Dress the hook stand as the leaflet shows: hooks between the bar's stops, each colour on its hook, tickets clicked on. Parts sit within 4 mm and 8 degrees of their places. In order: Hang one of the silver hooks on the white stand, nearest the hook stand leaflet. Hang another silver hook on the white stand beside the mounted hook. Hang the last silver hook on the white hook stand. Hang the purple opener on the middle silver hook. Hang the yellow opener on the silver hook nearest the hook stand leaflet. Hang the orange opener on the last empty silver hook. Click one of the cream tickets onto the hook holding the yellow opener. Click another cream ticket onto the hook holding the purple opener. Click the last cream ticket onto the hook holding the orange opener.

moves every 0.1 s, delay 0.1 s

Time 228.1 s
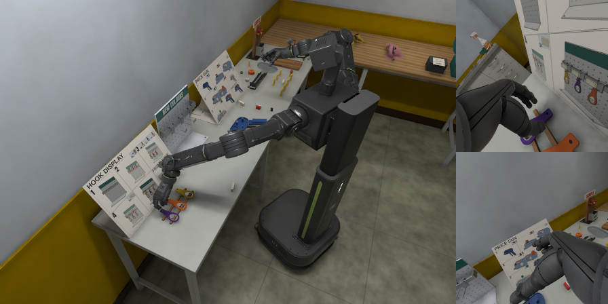C545 R551687609421554470469507595081t513490603i518589604m503590605r489590602l476588586e653675643 L429773447501600499553500585033t513484605i520438605m505438605r492466556l483467550e508692457

hold
hold
hold
L502506500
L502513500499499500500
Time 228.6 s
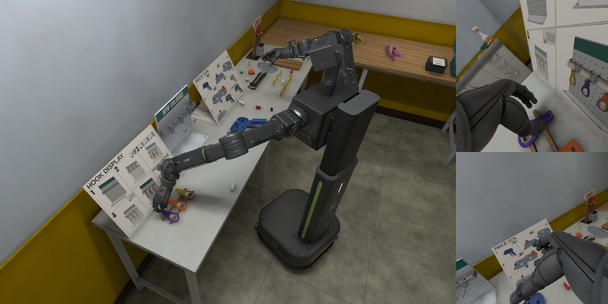C545 R551687609421554470469507595081t513490603i518589604m503590605r489590602l476588586e653675643 L429774446500600500552500586033t513484605i520438605m505438605r492466556l483467550e507693457

L502521499
L502525499
L501522500
L501515500
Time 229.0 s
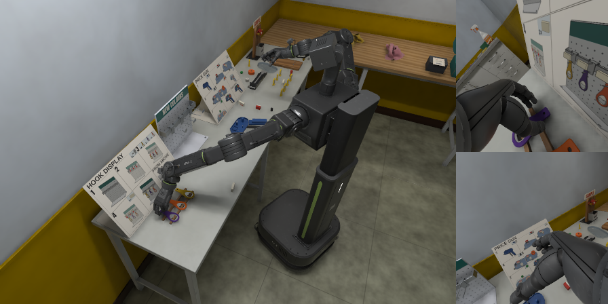C545 R551687609421554470469507595081t513490603i518589604m503590605r489590602l476588586e653675643 L429781445500600500551500586033t513484605i520438605m505438605r492466556l483467550e506699458

L501508500
hold
L502500500
hold
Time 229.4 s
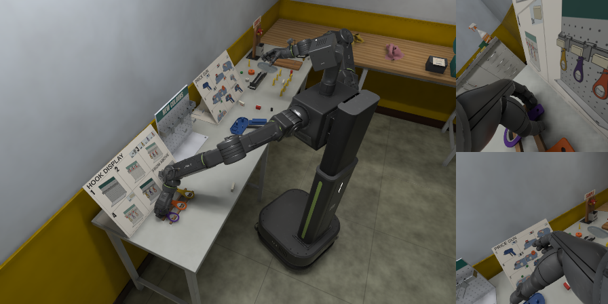C545 R551687609421554470469507595081t513490603i518589604m503590605r489590602l476588586e653675643 L429784445500600499551501586033t513484605i520438605m505438605r492466556l483467550e506701458

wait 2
Lt500494500i500506500m500505500
Lt500490500i500510500m500510500
Lt500494499i500503499m500503499r500500499
Lt500499500i500502500m500501500r500501500
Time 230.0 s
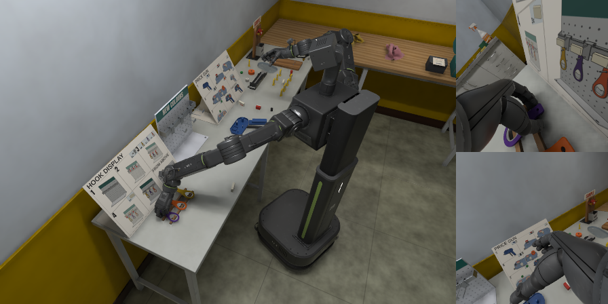C545 R551687609421554470469507595081t513490603i518589604m503590605r489590602l476588586e653675643 L429784445500600499551501586020t513477605i520445605m505444605r492466556l483467550e506700458

Lt500497500i500503500m500503500
Lt500493498i499505499m500505499r500500499l500500499
Lt501483495i499509498m500509497r500500498l500500498
Lt502478491i499511496m499511495r500500497
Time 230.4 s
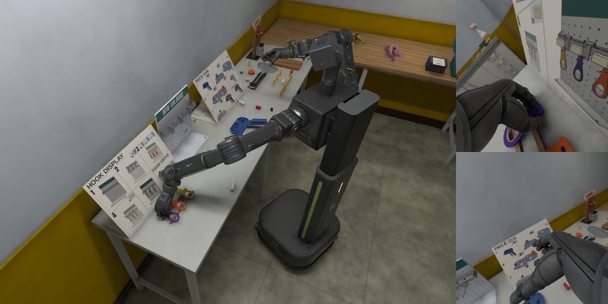C545 R551687609421554470469507595081t513490603i518589604m503590605r489590602l476588586e653675643 L429784445500600499551501586016t513475604i520447605m505446605r492466555l482467549e506700458

L501497500t502479492l500500498
L501494500t502479492i498511496m499511495r500500498l500500498
L501487500r500500498
L501477500m500511496r500500498l500500498
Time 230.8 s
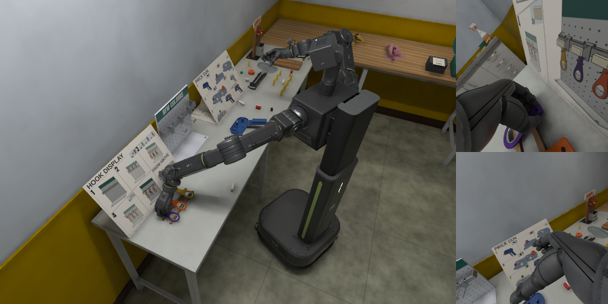C545 R551687609421554470469507595081t513490603i518589604m503590605r489590602l476588586e653675643 L429784445500600499551501586014t513473604i520448605m504447605r492467552l482467547e506699458

L501466500r500500498
L502455500
L502452500t502481493i499510497m500510496r500500498l500499498
L502455500t502482493i499509497m500509496
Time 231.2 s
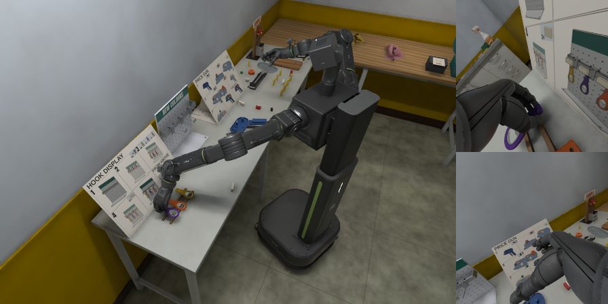C545 R551687609421554470469507595081t513490603i518589604m503590605r489590602l476588586e653675643 L429772445500600499551501586014t513473604i520448605m505447605r492467550l482467545e508691457

L501467500t501483494r500499498
L501481500t501484494i499508497m500508496l500499499
Lm500508497
Lt501485495r499499499
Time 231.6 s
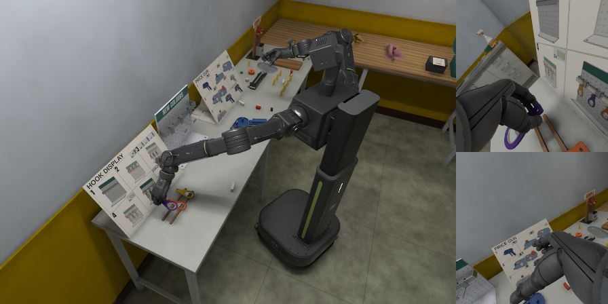C545 R551687609421554470469507595081t513490603i518589604m503590605r489590602l476588586e653675643 L429762446500600499551501586014t513474604i520448605m505447605r492466548l482465543e510686456

L502498500t501484495
Lt501483494m499509496r499499500
hold
hold
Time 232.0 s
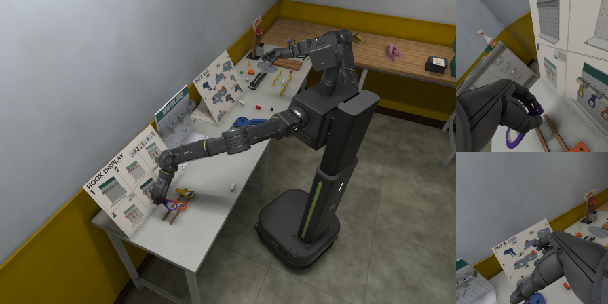C545 R551687609421554470469507595081t513490603i518589604m503590605r489590602l476588586e653675643 L429762446500600499551501586014t513474604i520448605m505447605r491465547l482465543e510686456

Lt502483494r500499499
R502498500 L501497499t502482493e498498502
R502493500e499494500 L501493500e498493502
R502486500e499487500 L501486500i498508497e499486502
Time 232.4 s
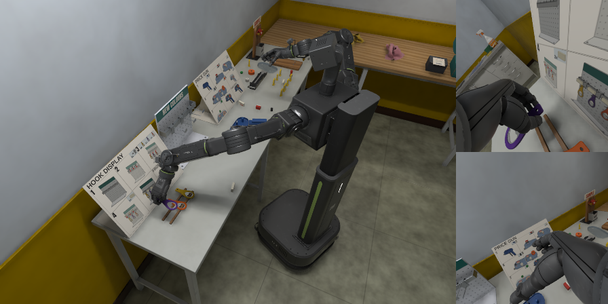C545 R551687609421554470469507595081t513490603i518589604m503590605r489590602l476588586e653674643 L429762446500600499551501586014t513474604i520448605m505447605r491464547l482465543e510685457

R502479500e499479500 L502478500t502482493i498509497e499479501
R502472500e499473500 L502471500e500474500
R502465499e499469499 L502464499e501470500
R502466499e499470499 L501466500t501481493i498510497m500510495e501471500
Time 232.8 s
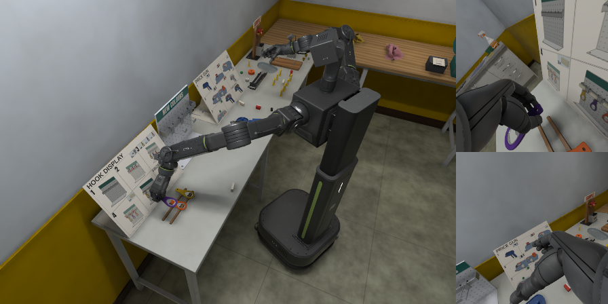C545 R551680609421554470469507595081t513490603i518589604m503590605r489590602l476588586e653666642 L429754446500600499551501586014t513473604i520448605m505447605r491464547l482465543e510677457

R502469500e499472499 L501469500e500473500
R501473500e499474500 L501472500e499474500
R501473500e499474500 L501472500e499474500
R501473500e499474500 L502472500e500474500
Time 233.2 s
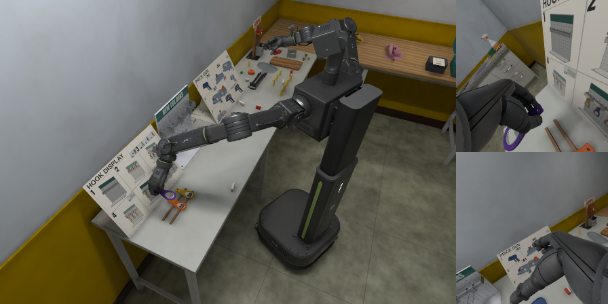C545 R551669609421554470469507595081t513490603i518589604m503590605r489590602l476588586e653657642 L429744446500600499551501586014t513474604i519448605m505447605r491464547l482465543e510667457

R502475500e499475500 L502474500e499476500
R502475500e499475500 L502475499e499476500
R502475500e499475500 L502474499e499476500
R502475500e499475500 L502474500e499476500
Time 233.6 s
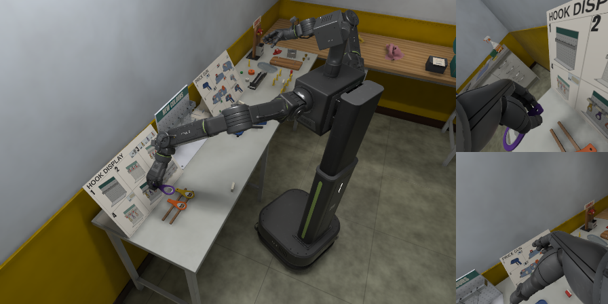C545 R551661609421554470469507595081t513490603i518589604m503590605r489590602l476588586e653648642 L429735446500600499551501586014t513474604i519448605m505447605r491464547l482465543e510659457

R502474500e499474500 L501473500e499476500
R502475500e499474500 L501474500t500482494i499510497m500509497e499476500
R502478500e499475501 L501478500e498477501
R502485500e499482501 L502485500e498484501
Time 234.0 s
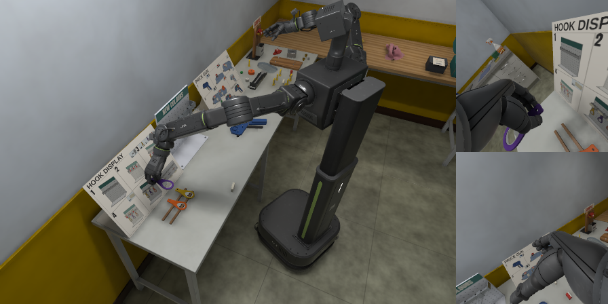C545 R551652609421554470469507595081t513490603i518589604m503590605r489590602l476588586e653640642 L429727446500600499551501586014t512474604i519448605m505447605r491464547l482465543e510650457

Lt501483494i499508497m500509496
Lt502485495i499507498m500508496
Lt502486496i500506498m499507497
R502499499 Lt502487496
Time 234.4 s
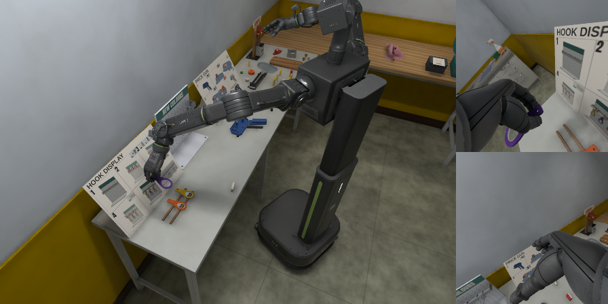C545 R551650609421554470469507595081t513490603i518589604m503590605r489590602l476588586e653637643 L429724446500600499551500586014t512474604i519448605m506447605r491464547l482465543e510648457

Lt501487496
Li499505498
hold
R502499500 L503496506500501500500
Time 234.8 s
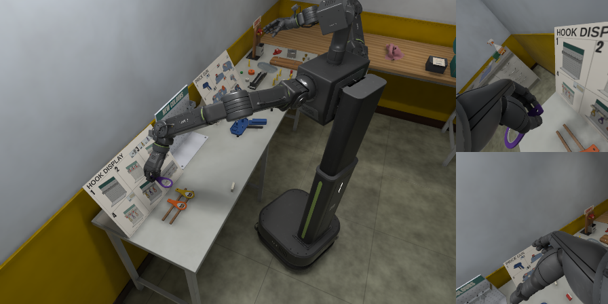C545 R551650609421554470469507595081t513490603i518589604m503590605r489590602l476588586e653637643 L429724446500600499551501586014t512474604i520448605m505447605r491464547l482465543e510648457

L505493514500502500500t501484495i499507498m500508496
L508487527501504499500t502483494i499508497m500509496
L511482539502505499500t502482494i499509498m500510496
L515476551502507499500
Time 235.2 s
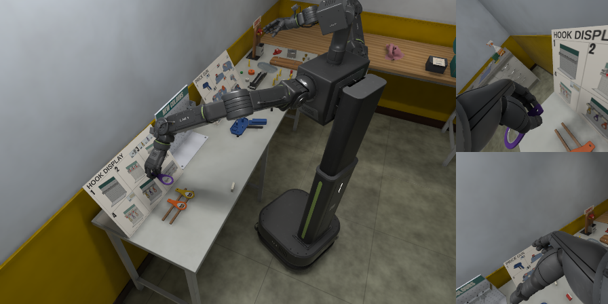C545 R551650609421554470469507595081t513490603i518589604m503590605r489590602l476588586e653637643 L430722451500600500553500585014t512474604i520448605m505447605r491464547l482465543e511645457

L519473557502508499500
L522470560502509499500t501483494i498508497m499509496
L525469561501509499500t501486496i498507498m499508497
L528468560501510500500t501487496i498506498m500507497e507476508
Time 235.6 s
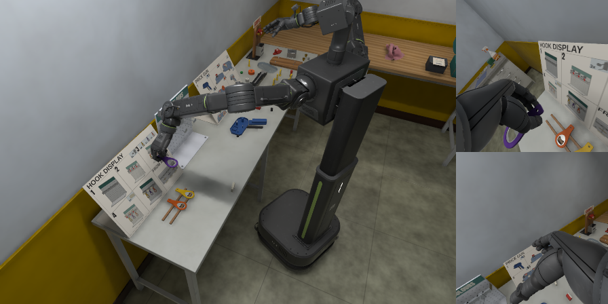C545 R551650609421554470469507595081t513490603i518589604m503590605r489590602l476588586e653637643 L435713470501600501561498579014t512474604i520448605m505447605r491464547l482465543e513638458

L530469560501511501500t501488496e508470513
L533472559501511502500t501488497i499505498m500506498e509465517
L536474560502512503500t501489497e510465520
L538479559503513503500e510472516
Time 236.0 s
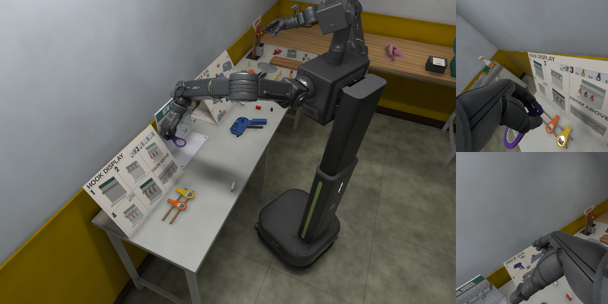C545 R551650609421554470469507595081t513490603i518589604m503590605r489590602l476588586e653637643 L444704490499600501570500571015t512475604i519448605m505447605r491464547l482465543e516627463

L540483559504513503500t501488496m500506497e508481511
L541490558506514502500e504490507
L541496558508515502500
L540505557511516501500t502485495i499507498m500508497
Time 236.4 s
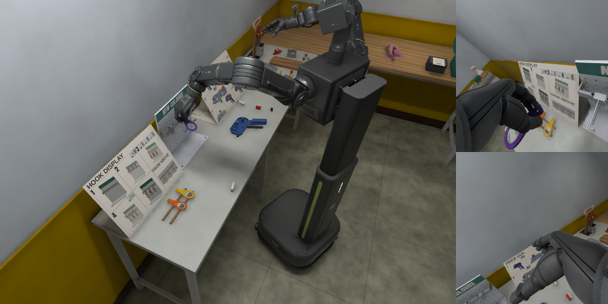C545 R551650609421554470469507595081t513490603i518589604m503590605r489590602l476588586e653637643 L457698511495600506580500560014t512474604i519448605m505447605r491464547l482465543e518622466

L538512557513516501500t502483494i499508497m499509496
L535519555516516499500t502482494i499509497
L533524554518516498500
L530527551520516497500
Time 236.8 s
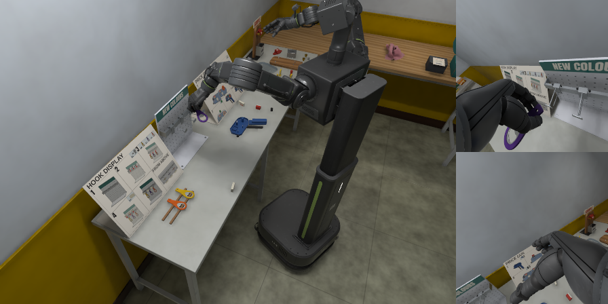C545 R551650609421554470469507595081t513490603i518589604m503590605r489590602l476588586e653637643 L468703530497598521590494544014t513474604i520448605m505447605r491464547l482465543e513628466

L528529548521515497500
L526529544522514496500
L525529542522513496500
L524529539523511496500
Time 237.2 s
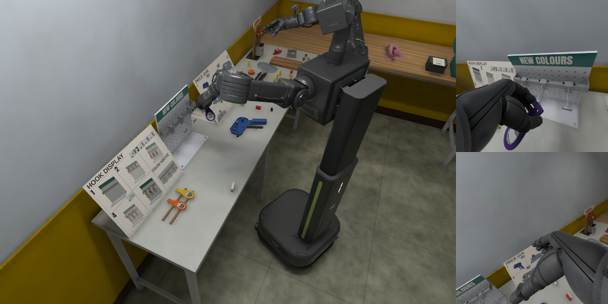C545 R551650609421554470469507595081t513490603i518589604m503590605r489590602l476588586e653637643 L477712547505590542595483525014t513474604i520448605m505447605r491464547l482465543e506643465

L523529537524510497500
L522529534524508497500
L521528532525506498500
L521528528525504499500e509584491
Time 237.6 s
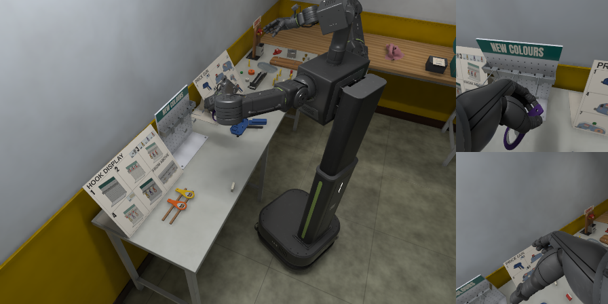C545 R551650609421554470469507595081t513490603i518589604m503590605r489590602l476588586e653637643 L484722561514576563597475509014t513474604i520448605m505447605r491464547l482465543e503666462

L519528525525502501500t501483495i499508498e517584492
L517528520525499503500
L515529516524495505500
L513529511522492506500t501486495i499507497m500507497
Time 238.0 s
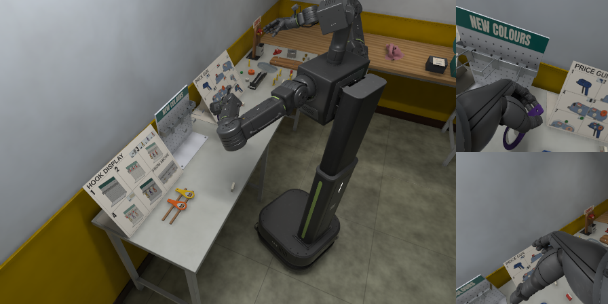C545 R551650609421554470469507595081t513490603i518589604m503590605r489590602l476588586e653637643 L490730570514556582597476500014t513474604i520448605m505447605r491464547l482465543e510694459

L511528506519488508500t501488496i499506498m500506498
L507527500516485509500t501490497i499505498m500505498
L504525496513482510500
L499523492509480510500t501488496m500506497e577561516
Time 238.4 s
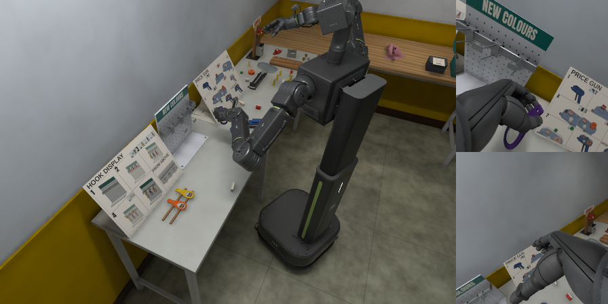C545 R551650609421554470469507595081t513490603i518589604m503590605r489590602l476588586e653637643 L492739572498537593598485508014t513475604i520448605m505447605r491464547l482465543e530719460

L495521489506478510500t501487496i499506498e575552522
L490518486504476509500t501486495m500507497e567541525
L487515484503476509500t501484494i499508497m500508497
L483511482502476508500t501483494
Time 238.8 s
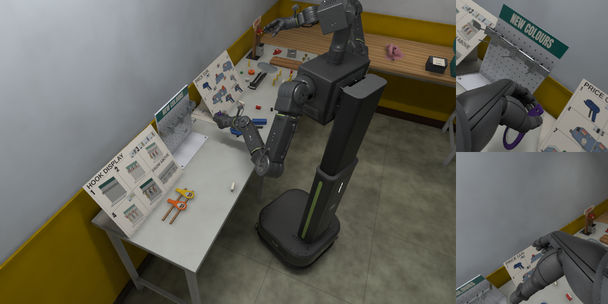C545 R551650609421554470469507595081t513490603i518589604m503590605r489590602l476588586e653637643 L489745569472529591595494531014t513474604i520448605m505447605r491464547l482465543e552734467

L480508480501475507500t502482494i498509497m500509497
L476505478502475506500t502481493m500510496e527516529
L474502476502475506500e519513528
L473498474503475506500m499509496e513511527
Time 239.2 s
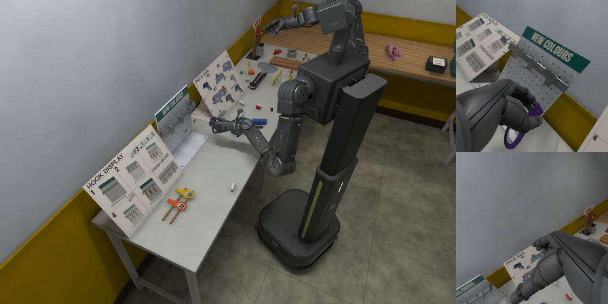C545 R551650609421554470469507595081t513490603i518589604m503590605r489590602l476588586e653637643 L480747562446524580583501556014t513474604i519448605m506448605r491464547l482465543e562739476

L472496473504475506500t502482494e504509524
L472493472505475506500e498507523
L472491471505476506500t502483494i499508497e496507523
L475490471505477506500e496506523
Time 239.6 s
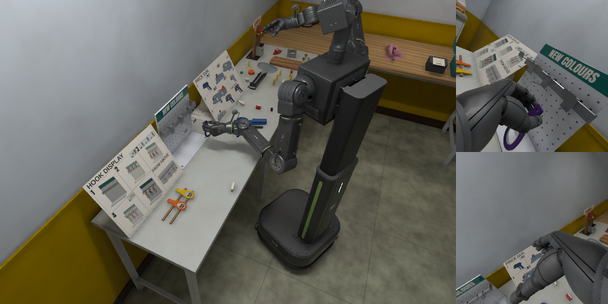C545 R551650609421554470469507595081t513490603i518589604m503590605r489590602l476588586e653637643 L470745552424516563564503577014t513474604i519448605m505448605r491464547l482465543e562742484

L478491473505479506500t501484495i499508498m500508497
L483492478504483505500
L488494484504488503500
L493496491502493502500t501485495
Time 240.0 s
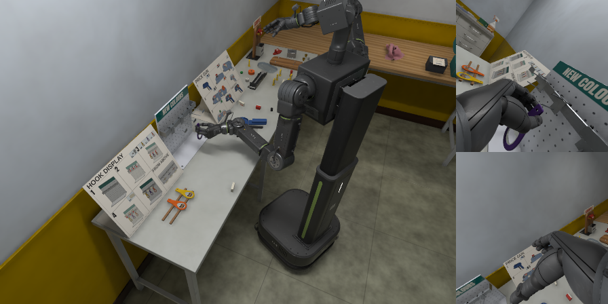C545 R551650609421554470469507595081t513490603i518589604m503590605r489590602l476588586e653637643 L463742543411508545545503589014t513474604i519448605m505447605r491464547l482465543e561743490

L497498495501496501500t501487496i499507498m500507497
Lt501488497i499506498m500506498
Lt500489497
Lt500489497i500505498m500505498
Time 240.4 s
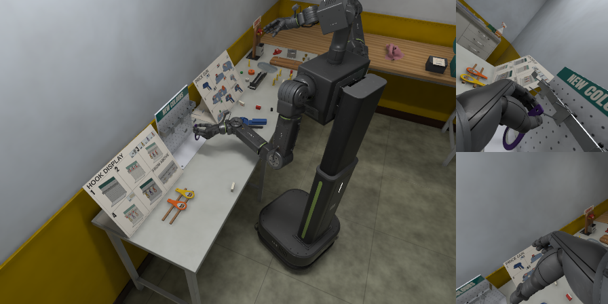C545 R551650609421554470469507595081t513490603i518589604m503590605r489590602l476588586e653637643 L461741541409506541541502591014t513475604i519448605m505447605r491464547l482465543e561743491

Lt500490497
Lt501491497i500504499m500504498
hold
L500500499t501489497i499505499m500505498
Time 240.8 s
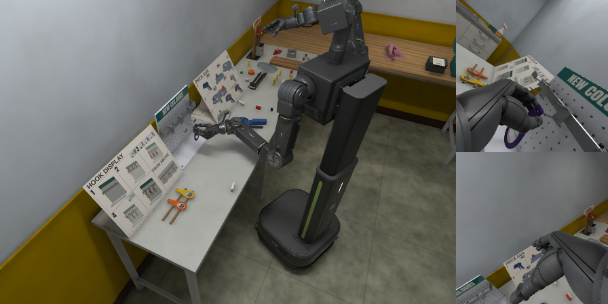C545 R551650609421554470469507595081t513490603i518589604m503590605r489590602l476588586e653637643 L461741541409506541541502591015t512475604i520448605m506447605r491464547l482465543e561743491

L500500498t501486496i499507498m499507497
Lt501485495m499508497
hold
Lt501486496m500507497
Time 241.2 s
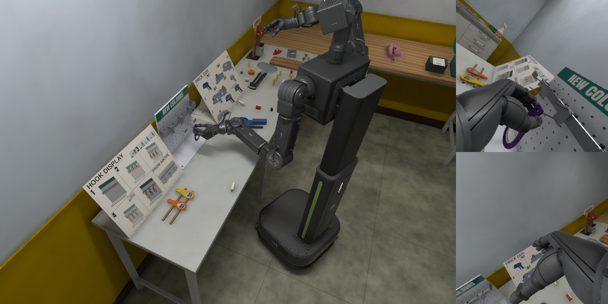C545 R551650609421554470469507595081t513490603i518589604m503590605r489590602l476588586e653637643 L461742541409506541541502591014t513474604i520448605m505447605r491464547l482465543e561743491

Lt501487496
hold
L500500500i498506498
L499500501501500502500t501488497
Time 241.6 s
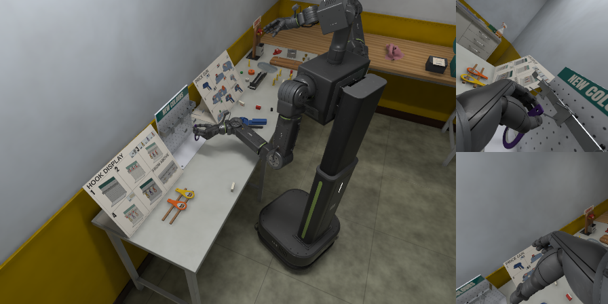C545 R551650609421554470469507595081t513490603i518589604m503590605r489590602l476588586e653637643 L461742541409506541541502591014t513474604i520448605m505447605r491464547l482465543e561743491

L496497502502499505500e507503516
L493496502503499506500t502487496m500506498e528506545
L495501503501499504500e540505560
L498504503t501488496e534501552
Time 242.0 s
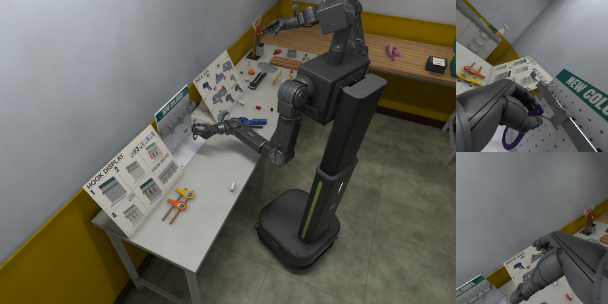C545 R551650609421554470469507595081t513490603i518589604m503590605r489590602l476588586e653637643 L459741542408500540540502592014t513474604i519448605m506447605r491464547l482465543e567745502

Lt501489497e520499532
Li500506498
hold
Lm499505498
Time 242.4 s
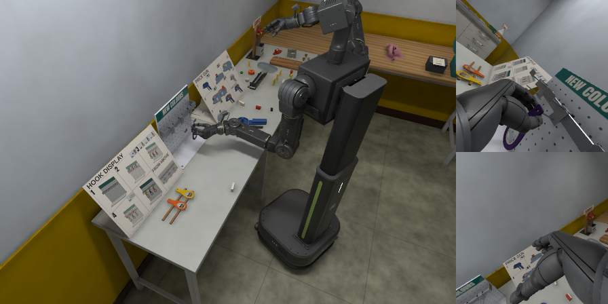C545 R551650609421554470469507595081t513490603i518589604m503590605r489590602l476588586e653637643 L459742542408500540540503592014t513475604i520449605m506447605r491464547l482465543e572745510

hold
hold
L503500499
L504500498
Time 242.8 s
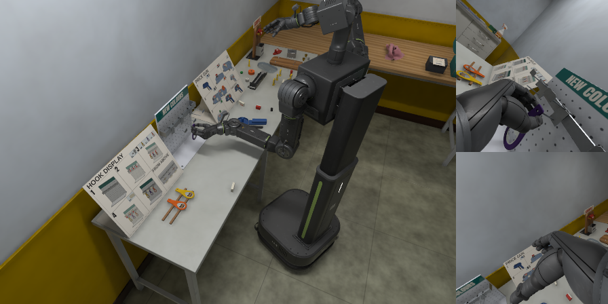C545 R551650609421554470469507595081t513490603i518589604m503590605r489590602l476588586e653637643 L459742542408500540540503592014t513475604i520449605m505447605r491464547l482465543e572745510

L505501497
L504500497
L503500498
hold
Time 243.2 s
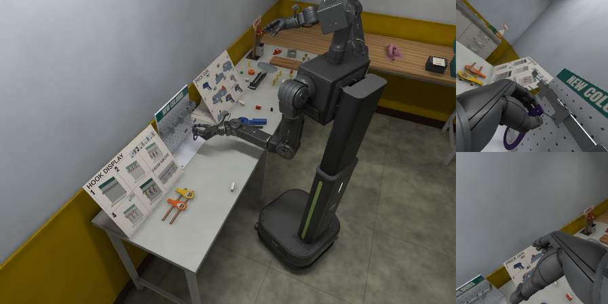C545 R551650609421554470469507595081t513490603i518589604m503590605r489590602l476588586e653637643 L460742542408500540540503592014t513475604i520449605m505447605r491464547l482465543e573745509

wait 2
L499499499500501500500
L498498499e496500496
L496498500499502499500e492501493
L495498501e489501492
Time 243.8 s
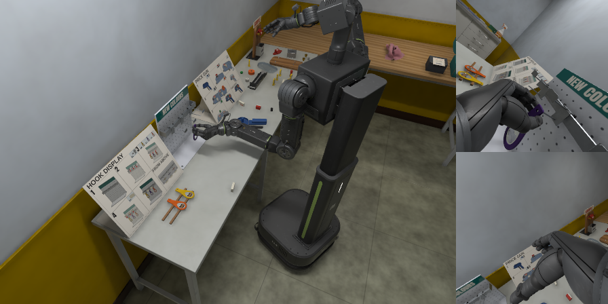C545 R551650609421554470469507595081t513490603i518589604m503590605r489590602l476588586e653637643 L460742542409500541541503591014t513475604i520449605m505447605r491464547l482465543e572745508

L494499501e488501492
L494499502e487501494
L493499502e486500495
L493499503e486500495
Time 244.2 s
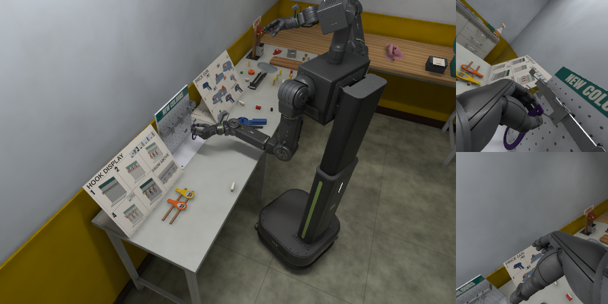C545 R551650609421554470469507595081t513490603i518589604m503590605r489590602l476588586e653637643 L458742543409501542542503591014t513475604i520449605m505447605r491464547l482465543e568745505

L491500504e484500496
L490500505e483500497
L489500504e482499498
L489500505e482499498
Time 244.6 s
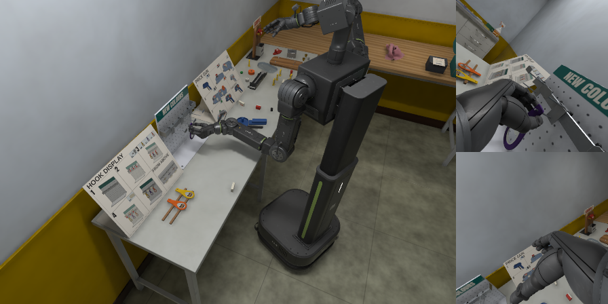C545 R551650609421554470469507595081t513490603i518589604m503590605r489590602l476588586e653637643 L454742544409501542542503591014t513475604i520449605m505447605r491464547l482465543e563745504

L490500504e483499498
L493500503e486499497
hold
L499499500
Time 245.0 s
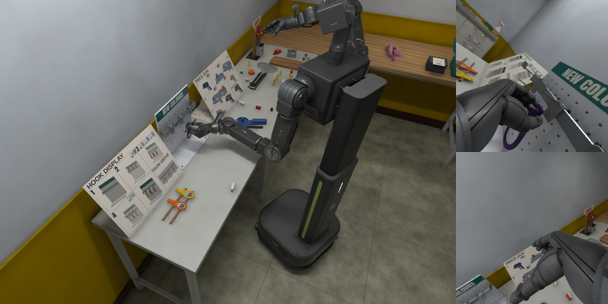C545 R551650609421554470469507595081t513490603i518589604m503590605r489590602l476588586e653637643 L451742546409501542542503591014t513475604i520449605m505447605r491464547l482465543e558744503

hold
hold
Lt500494498i499502499m500503499
Lt499500500i500501500m500501500
Lt500501500i500499500m500499500
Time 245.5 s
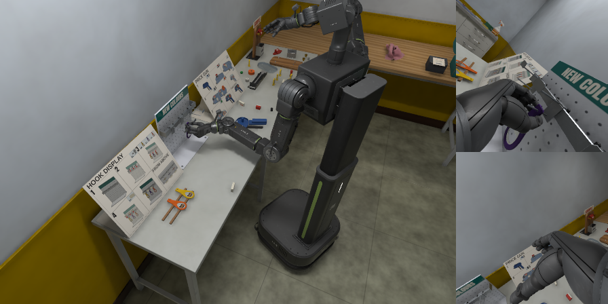C545 R551650609421554470469507595081t513490603i518589604m503590605r489590602l476588586e653637643 L451742546409502542542503591015t513475604i520448605m505447605r491464547l482465543e558744503

Lt500501500i500498500m500498500
Lt500502500i500497500m500497500
Lt500502500i500497500m500497500
Lt500507500i500492500m500493500r500500502l500501502
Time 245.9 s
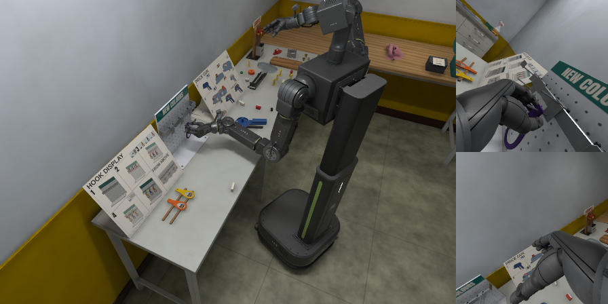C545 R551650609421554470469507595081t513490603i518589604m503590605r489590602l476588586e653637643 L451742546409502542542503591020t512477605i520446605m505445605r491464547l482465543e558744503

Lt500506500r500501503l501502503
Lr500502506l501502505
Lr500501503l500500503
Ll500500503
